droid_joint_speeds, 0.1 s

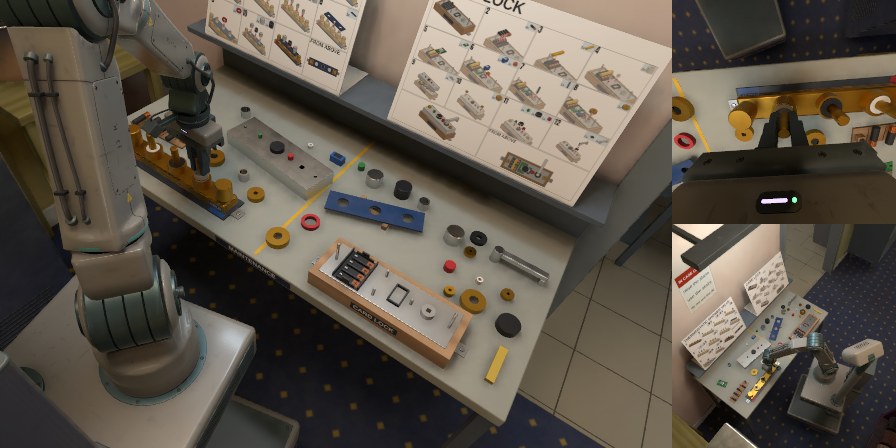R joints -39 17 -22 123 9 42 24, 435 134 81, 0 0 -100, 23 97 0, 15. Torso joints 487. Base. Camera -171 -319 745, 65 15 -75, 34 -93 11

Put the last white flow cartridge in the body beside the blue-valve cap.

[0.05, 0.10, 0.03, 0.00, 0.06, -0.08, -0.07, 1.00, -0.001, 0.000, 0.000, 0.00]
